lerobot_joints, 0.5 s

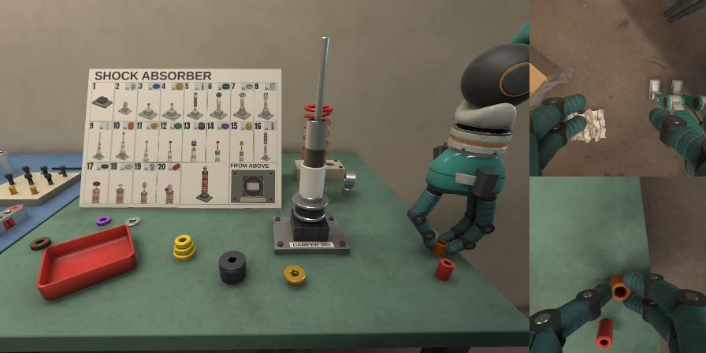R joints 85 119 -125 130 -107 41 -6, 189 -477 26, 0 0 -100, -80 -60 0, 9, tips 0 -13 145, 12 13 146, -12 13 147. L joints 69 119 -50 114 -64 90 -71, 316 464 308, 0 0 -100, 0 -100 0, 60, tips 0 39 145, 12 -38 146, -12 -38 146. Torso joints 471. Base. Head -46 25. Camera 172 -66 275, 63 -65 -42, -72 -70 0
{"right_j1.pos": 84.5, "right_j2.pos": 119.1, "right_j3.pos": -124.6, "right_j4.pos": 130.2, "right_j5.pos": -106.9, "right_j6.pos": 41.3, "right_j7.pos": -6.3, "right_grip.pos": 7, "right_thumb_x.pos": 0.0, "right_thumb_y.pos": -13.2, "right_thumb_z.pos": 145.0, "right_index_x.pos": 11.5, "right_index_y.pos": 13.0, "right_index_z.pos": 146.3, "right_middle_x.pos": -11.5, "right_middle_y.pos": 12.5, "right_middle_z.pos": 146.9, "left_j1.pos": 69.0, "left_j2.pos": 119.5, "left_j3.pos": -49.7, "left_j4.pos": 114.2, "left_j5.pos": -64.4, "left_j6.pos": 90.3, "left_j7.pos": -71.3, "left_grip.pos": 47, "left_thumb_x.pos": 0.0, "left_thumb_y.pos": 39.0, "left_thumb_z.pos": 145.3, "left_index_x.pos": 11.5, "left_index_y.pos": -37.7, "left_index_z.pos": 146.1, "left_middle_x.pos": -11.5, "left_middle_y.pos": -37.7, "left_middle_z.pos": 146.1, "t1.pos": 471.1, "forward.pos": 0.0, "left.pos": 0.0, "turn_left.pos": 0.0, "pan.pos": -45.7, "tilt.pos": 24.7}

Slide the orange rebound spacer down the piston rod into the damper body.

{"right_j1.pos": 86.4, "right_j2.pos": 124.7, "right_j3.pos": -117.4, "right_j4.pos": 133.8, "right_j5.pos": -100.7, "right_j6.pos": 49.6, "right_j7.pos": -11.9, "right_grip.pos": 0, "right_thumb_x.pos": 0.0, "right_thumb_y.pos": -1.4, "right_thumb_z.pos": 139.6, "right_index_x.pos": 11.5, "right_index_y.pos": 3.9, "right_index_z.pos": 143.0, "right_middle_x.pos": -11.5, "right_middle_y.pos": 0.6, "right_middle_z.pos": 142.0, "left_j1.pos": 69.0, "left_j2.pos": 119.5, "left_j3.pos": -49.7, "left_j4.pos": 114.1, "left_j5.pos": -64.4, "left_j6.pos": 90.3, "left_j7.pos": -71.3, "left_grip.pos": 48, "left_thumb_x.pos": 0.0, "left_thumb_y.pos": 39.3, "left_thumb_z.pos": 145.4, "left_index_x.pos": 11.5, "left_index_y.pos": -38.0, "left_index_z.pos": 146.1, "left_middle_x.pos": -11.5, "left_middle_y.pos": -38.0, "left_middle_z.pos": 146.1, "t1.pos": 471.1, "forward.pos": 0.1, "left.pos": 0.0, "turn_left.pos": 0.0, "pan.pos": -45.7, "tilt.pos": 24.7}
